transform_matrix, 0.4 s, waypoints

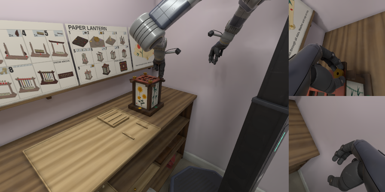R 303 -199 328, 0 0 -100, 83 -56 0, 34, tips 15 23 125, 24 71 126, 6 71 125, -10 40 67, -21 39 60. L 453 111 233, 0 0 -100, -76 66 0, 16, tips 16 -30 124, 24 -58 125, 6 -62 125, -10 -41 60, -21 -39 55. Base. Camera -256 693 498, 76 -49 -41, -53 -85 3
right matrix: 0.559 0.829 0.002 0.303 0.829 -0.559 -0.002 -0.199 -0.001 0.003 -1.000 0.328; gripper: 0.034; thumb: 0.015 0.023 0.125; index: 0.024 0.071 0.126; middle: 0.006 0.071 0.125; ring: -0.010 0.040 0.067; little: -0.021 0.039 0.060
left matrix: -0.656 -0.755 -0.004 0.453 -0.755 0.656 0.002 0.111 0.001 0.005 -1.000 0.233; gripper: 0.016; thumb: 0.016 -0.030 0.124; index: 0.024 -0.058 0.125; middle: 0.006 -0.062 0.125; ring: -0.010 -0.041 0.060; little: -0.021 -0.039 0.055
base: 0.000 0.000 0.000

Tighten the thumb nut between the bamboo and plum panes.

right matrix: 0.559 0.829 0.002 0.303 0.829 -0.559 -0.003 -0.198 -0.001 0.003 -1.000 0.328; ring: -0.010 0.041 0.066
left matrix: -0.955 -0.297 -0.003 0.454 -0.297 0.955 0.005 0.113 0.001 0.006 -1.000 0.232; gripper: 0.000; thumb: 0.017 -0.049 0.118; index: 0.022 -0.049 0.122; middle: 0.006 -0.053 0.121; ring: -0.010 -0.042 0.056; little: -0.021 -0.041 0.051
